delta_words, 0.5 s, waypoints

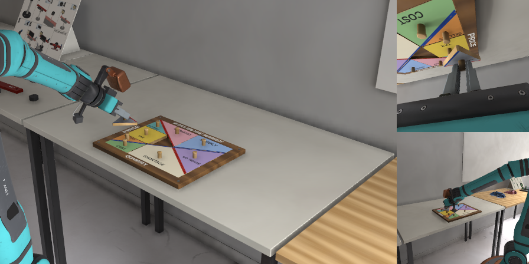R -226 682 1566, 54 66 53, -69 -1 72, 12. Base. Camera 776, 1 43 90, 100 -1 0

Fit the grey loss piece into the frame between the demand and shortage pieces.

R right 110 down 20 near 35 cw 19 tipright 1 close 12 B500500500
